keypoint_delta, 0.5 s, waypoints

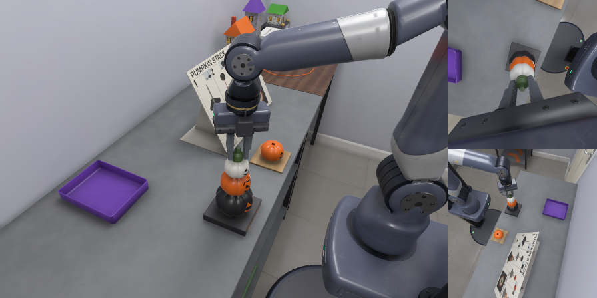R 46 423 511, 0 100 -1, 99 0 14, 25. Base. Camera 630, 2 63 78, 100 -3 0

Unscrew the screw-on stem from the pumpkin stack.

R502501501528500476468500524
